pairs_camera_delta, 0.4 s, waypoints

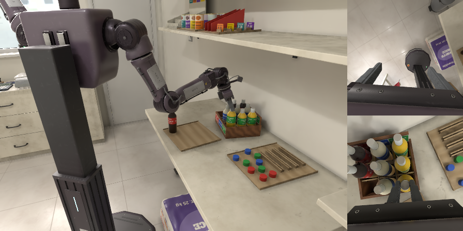R 321 -42 1192, 40 83 40, 0 43 -90, 21. L -562 -419 1276, 4 91 42, 96 8 -26, 110. Base. Camera 647, -4 -91 -42

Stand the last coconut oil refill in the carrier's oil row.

R: position x=+1 y=+14 z=+7 rotation rx=-0.3 ry=-0.3 rz=-0.6 grip=-21 | L: position x=+0 y=+0 z=+1 rotation rx=+0.1 ry=+0.0 rz=+0.0 | base forward=+0 left=+0 turn_left=+0.0
